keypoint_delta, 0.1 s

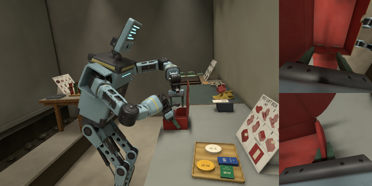R 201 521 1200, 48 87 -10, -21 0 -98, 10. L 240 450 1422, -1 100 -2, -96 0 30, 72. Base. Camera 546, -2 22 98, 99 11 0

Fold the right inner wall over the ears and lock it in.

R502510501498500491499500500 L506494570539500465451492463 B500500500
